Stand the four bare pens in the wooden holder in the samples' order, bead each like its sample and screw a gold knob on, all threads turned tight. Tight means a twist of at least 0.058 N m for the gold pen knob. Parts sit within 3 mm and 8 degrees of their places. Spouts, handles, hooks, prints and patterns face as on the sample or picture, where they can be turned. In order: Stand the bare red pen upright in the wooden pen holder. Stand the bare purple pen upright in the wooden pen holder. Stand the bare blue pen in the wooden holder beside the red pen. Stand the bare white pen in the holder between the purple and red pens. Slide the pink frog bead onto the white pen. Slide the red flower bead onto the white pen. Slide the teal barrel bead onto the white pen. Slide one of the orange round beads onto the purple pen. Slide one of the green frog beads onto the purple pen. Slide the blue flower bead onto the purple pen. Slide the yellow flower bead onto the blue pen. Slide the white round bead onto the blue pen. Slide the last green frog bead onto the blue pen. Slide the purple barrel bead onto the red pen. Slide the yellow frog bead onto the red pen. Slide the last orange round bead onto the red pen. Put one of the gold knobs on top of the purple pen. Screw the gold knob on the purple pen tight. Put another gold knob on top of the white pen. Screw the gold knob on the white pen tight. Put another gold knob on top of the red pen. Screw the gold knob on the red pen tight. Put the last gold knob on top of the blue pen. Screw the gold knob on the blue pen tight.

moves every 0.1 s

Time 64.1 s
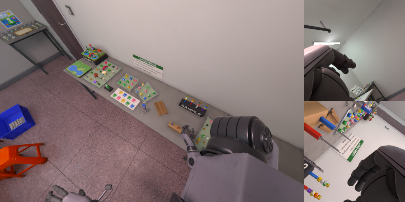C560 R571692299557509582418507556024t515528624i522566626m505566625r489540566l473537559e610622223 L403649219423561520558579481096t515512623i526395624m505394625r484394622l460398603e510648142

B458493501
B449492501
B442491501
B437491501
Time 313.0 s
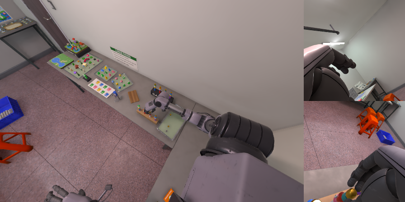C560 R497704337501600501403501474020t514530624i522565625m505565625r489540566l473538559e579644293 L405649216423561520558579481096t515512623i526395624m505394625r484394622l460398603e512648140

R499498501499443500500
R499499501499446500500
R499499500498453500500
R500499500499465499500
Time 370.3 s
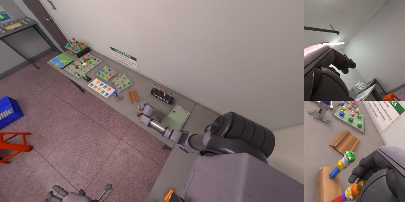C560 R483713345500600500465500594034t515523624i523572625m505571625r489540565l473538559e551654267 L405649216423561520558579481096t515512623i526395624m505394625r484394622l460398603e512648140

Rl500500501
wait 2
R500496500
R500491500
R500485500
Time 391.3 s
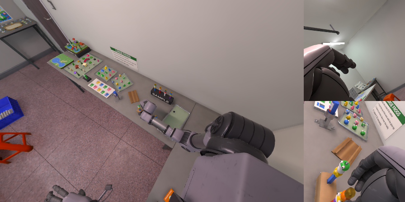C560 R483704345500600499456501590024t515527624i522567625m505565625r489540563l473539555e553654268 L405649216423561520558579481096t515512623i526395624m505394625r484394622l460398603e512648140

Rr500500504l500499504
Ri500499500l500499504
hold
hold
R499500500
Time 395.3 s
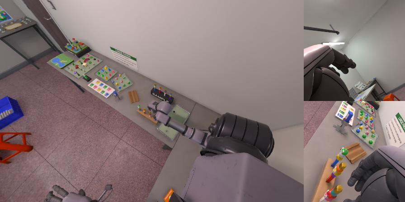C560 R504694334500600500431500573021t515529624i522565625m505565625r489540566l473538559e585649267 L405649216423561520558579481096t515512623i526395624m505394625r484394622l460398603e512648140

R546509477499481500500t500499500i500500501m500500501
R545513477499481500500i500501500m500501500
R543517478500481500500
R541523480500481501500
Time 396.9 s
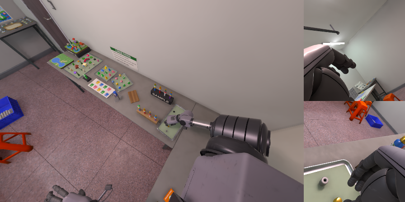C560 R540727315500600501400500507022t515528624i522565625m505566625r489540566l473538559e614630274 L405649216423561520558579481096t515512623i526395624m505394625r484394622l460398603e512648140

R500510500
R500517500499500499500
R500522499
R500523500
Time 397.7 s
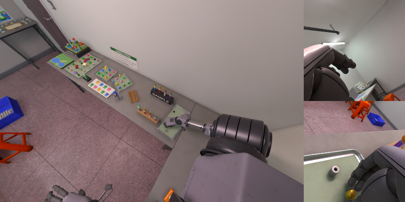C560 R540740315500600500400500507022t515528624i522565625m505566625r489540566l473538559e606637272 L405649216423561520558579481096t515512623i526395624m505394625r484394622l460398603e512648140

hold
hold
Rt500503500i500497500m500497500
Rt500504500i500496500m500495500
Rt500504500i500496500
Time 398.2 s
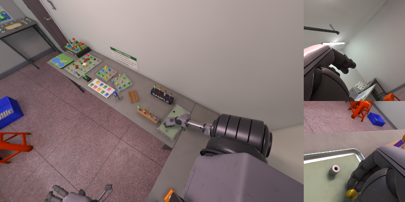C560 R541740315500600500400500507018t515530624i522563625m505563625r489540566l473538559e606637272 L405649216423561520558579481096t515512623i526395624m505394625r484394622l460398603e512648140

Rt500504500i500496500m500495500
Rt500504500i500496500m500495500
Rt500504500i500495500m500495500
Rt500499500i500497500m500499500
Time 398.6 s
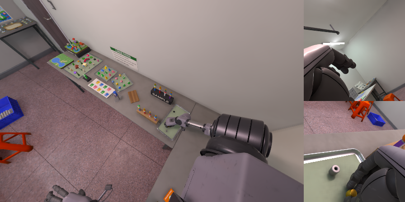C560 R541740315500600500400500507010t515533625i521559626m505558626r489540566l473538559e606637272 L405649216423561520558579481096t515512623i526395624m505394625r484394622l460398603e512648140

Rt500504499i500499499m500499499
Rt501510497i500498499m500497498r500500497l500500498
Rt501512497i500497499m500496498
Rt501508498i500497499m500497499r500500497l500500497
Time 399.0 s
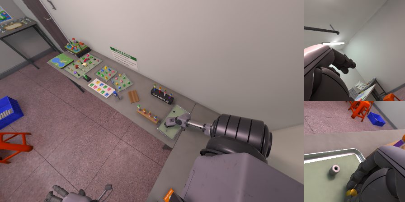C560 R541740315500600500400500507009t515535624i521559625m505558625r489540564l473538558e606637272 L405649216423561520558579481096t515512623i526395624m505394625r484394622l460398603e512648140

Ri500495498m500496498r500500497
Rm500495498r500500497l500500498
Ri500496499r500500497l500500498
hold
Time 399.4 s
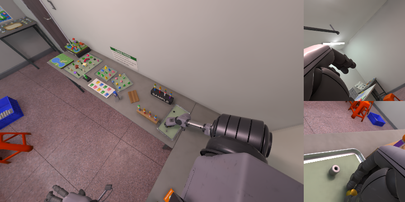C560 R541740315500600500400500507009t515534624i521558625m505558625r489540560l473538555e606637272 L405649216423561520558579481096t515512623i526395624m505394625r484394622l460398603e512648140

R500497500500499500500r500501497l500501498
R500490500
R500479501500497500500l500501498
R499467501500494500500r500501499l500501498
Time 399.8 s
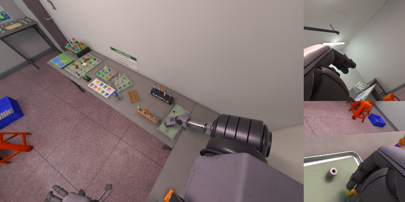C560 R541736315500600500400500505009t515534624i521558625m505558625r488541557l473539553e609635273 L405649216423561520558579481096t515512623i526395624m505394625r484394622l460398603e512648140

R496457502500491500500
R493453504500489500500t500509497r500501499l500501499
R488452507500488500500t500510497i500495498m500495498r500501499
R483455510500487500500t501511497i500494498
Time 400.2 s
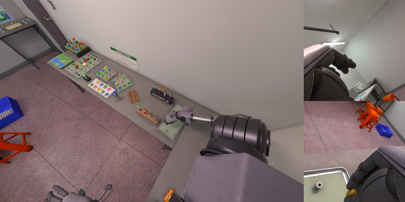C560 R538717317501600500400501490008t515535624i521558625m505558625r488542556l472540551e617624284 L405649216423561520558579481096t515512623i526395624m505394625r484394622l460398603e512648140

R476459513499486501500l500500499
R470466516499487501500m500494498
R464472520500487500500t501507498i500497499m500496498
R461478522500487500500
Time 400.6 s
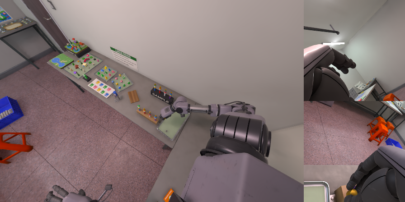C560 R526702324500600500404501471008t515535624i521558625m505558625r488543556l472540551e613620298 L405649216423561520558579481096t515512623i526395624m505394625r484394622l460398603e512648140

R459484523500487500500
R457489524500487500500t500509497i500496499m500495498
R455492524500486500500t500510497i500495499
R456495524500486500500t501511496i500495498m500494498
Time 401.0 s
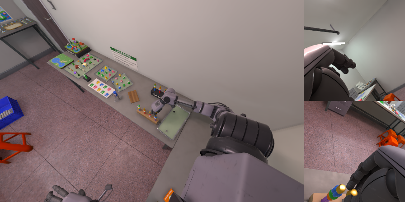C560 R508697333500600500412500453008t515535624i521558625m505558625r488543556l472540551e593633302 L405649216423561520558579481096t515512623i526395624m505394625r484394622l460398603e512648140

R455497525500487500500
R455498525500487500500
R455499524500487500500t501510497
R454501525501487500500
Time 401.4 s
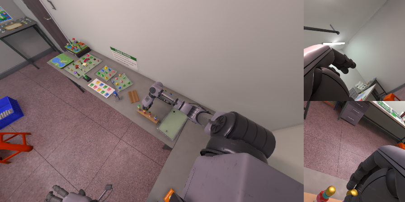C560 R490696344500600500423500437008t515535624i521558625m505558626r488543556l472540551e563641305 L405649216423561520558579481096t515512623i526395624m505394625r484394622l460398603e512648140

R456503524501487500500
R458504523501488500500
R466503519501490500500
R476503513501493500500
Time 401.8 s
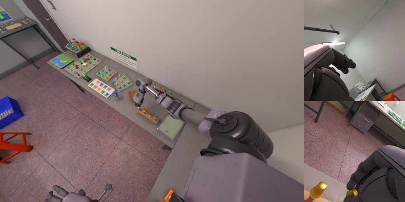C560 R473697353499600500434499424008t515535624i521558625m505558625r488543556l472540551e533634311 L405649216423561520558579481096t515512623i526395624m505394625r484394622l460398603e512648140

R487503508500496499500
hold
R499500501501500500500t501508497i500496499
R501501500501500500500t500507498i500497499m500495497
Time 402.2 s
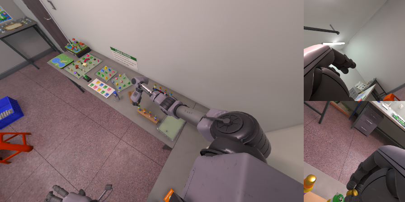C560 R469698355500600500437500422008t515535624i521558625m505558625r488543556l472540551e526629313 L405649216423561520558579481096t515512623i526395624m505394625r484394622l460398603e512648140

R501501500m500495498
hold
R501501500t501508498m500496498l500500501
R501503500
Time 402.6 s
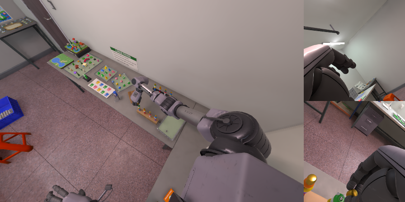C560 R470698355500600500437500422009t515534624i521558625m505558625r488543556l472540551e526629313 L405649216423561520558579481096t515512623i526395624m505394625r484394622l460398603e512648140

R501506500
R501509499
R501510499
R501510499
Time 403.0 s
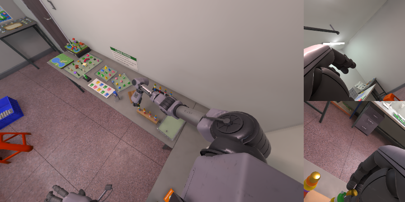C560 R470702355500600500437500422009t515534624i521558625m505558625r488543556l472540551e525628313 L405649216423561520558579481096t515512623i526395624m505394625r484394622l460398603e512648140

R500508500
R500506500
R499504500500509500500
R500502500500524500500
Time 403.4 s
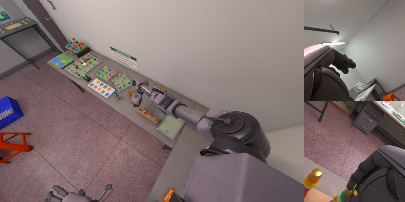C560 R470704355500600500434500425009t515534624i521558625m505558625r488543556l472540551e525628313 L405649216423561520558579481096t515512623i526395624m505394625r484394622l460398603e512648140

R502502498500536500500t501509497m500495498
R501502498500544500500t501510497i500496499
R500502498500549500500t501511497m500494498l500500499
R500502497500552501500
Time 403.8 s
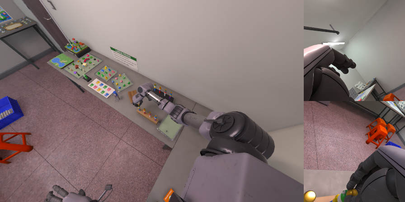C560 R470704355501600500403501475008t515535624i521558625m505558625r488543556l472540551e543642303 L405649216423561520558579481096t515512623i526395624m505394625r484394622l460398603e512648140

R500502497500552501500
R500502498500553501500
R500502498501553500500
R500502498501552500500
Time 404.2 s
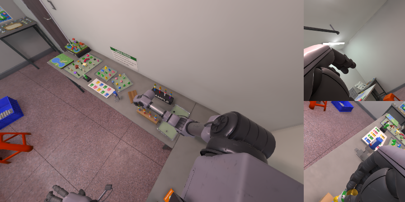C560 R470704354500600500412501547008t515535624i521558625m505558625r488543556l472540551e548650286 L405649216423561520558579481096t515512623i526395624m505394625r484394622l460398603e512648140

R499502498501552500500
R500502499500553500500
R499501500500552500500
R500502500501552499500
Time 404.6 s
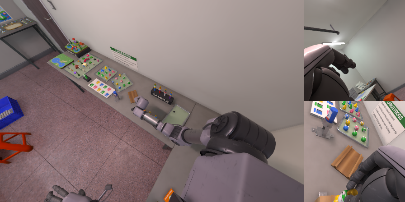C560 R470704354499600499467501594008t515535624i521558625m505558625r488543556l472540551e538651276 L405649216423561520558579481096t515512623i526395624m505394625r484394622l460398603e512648140

R499502500501554499500
R499501500500553499500
R500501501500553499500
R501502501500552499500
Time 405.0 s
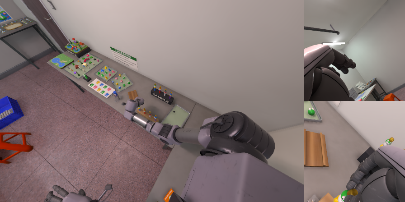C560 R469704355499600500541501591008t515535624i521558625m505558625r488543556l472540551e521645278 L405649216423561520558579481096t515512623i526395624m505394625r484394622l460398603e512648140

R501501500500551499500
R501501500500544499500
R502501499500534499500
R502501499499520499500
